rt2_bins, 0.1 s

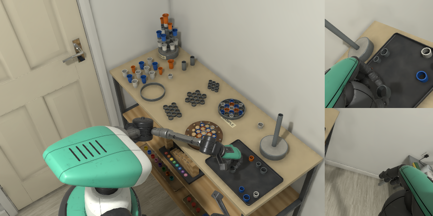R 455 -230 262, 0 0 -100, 100 0 0, 96, tips 15 -12 123, 21 106 124, 4 106 125, -13 107 122, -28 104 102. L 559 168 68, 4 0 -100, -99 -10 -4, 12, tips 15 -28 124, 16 -65 125, 6 -44 69, -10 -40 61, -21 -39 55. Base. Camera 154 -680 1395, 11 69 -71, 97 -23 -8

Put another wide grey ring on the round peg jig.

0 128 128 128 128 128 128 0 128 128 128 128 128 128 128 128 128 128 128 128 128 128 128 124 146 128 128 128 128 255 128 128 128 128 128 128 128 128 127 128 128 127 128 128 128 128 128 128
